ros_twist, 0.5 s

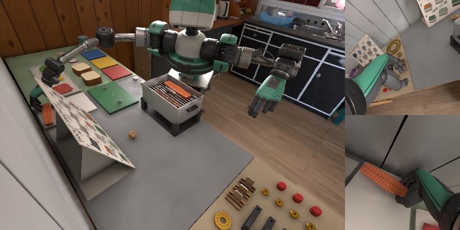R 663 -535 27, 1 4 -100, 83 -56 -2, 35, tips 16 21 124, 21 71 125, 4 70 125, -13 67 122, -28 68 109. L 485 397 232, -1 0 -100, -96 27 1, 24, tips 15 -28 124, 23 -66 125, 6 -67 126, -10 -40 66, -22 -39 60. Base. Camera 1096 291 638, -72 -25 -65, -39 92 7

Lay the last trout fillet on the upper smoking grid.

right_twist: {linear: {x: -0.004, y: 0.000, z: 0.054}, angular: {x: 0.00, y: 0.00, z: 0.00}}
right_gripper: {position: 0.019}
right_thumb: {thumb_x: 0.000, thumb_y: 0.000, thumb_z: 0.000}
right_index: {index_x: 0.000, index_y: -0.005, index_z: -0.001}
right_middle: {middle_x: 0.000, middle_y: -0.005, middle_z: -0.001}
right_ring: {ring_x: 0.000, ring_y: 0.000, ring_z: 0.000}
right_little: {little_x: 0.000, little_y: -0.002, little_z: 0.000}
left_twist: {linear: {x: 0.000, y: 0.000, z: 0.000}, angular: {x: 0.00, y: 0.00, z: 0.00}}
left_gripper: {position: 0.024}
left_thumb: {thumb_x: 0.000, thumb_y: 0.000, thumb_z: 0.000}
left_index: {index_x: 0.000, index_y: 0.000, index_z: 0.000}
left_middle: {middle_x: 0.000, middle_y: 0.000, middle_z: 0.000}
left_ring: {ring_x: 0.000, ring_y: 0.000, ring_z: 0.000}
left_little: {little_x: 0.000, little_y: 0.000, little_z: 0.000}
cmd_vel: {linear: {x: 0.000, y: 0.000}, angular: {z: 0.000}}
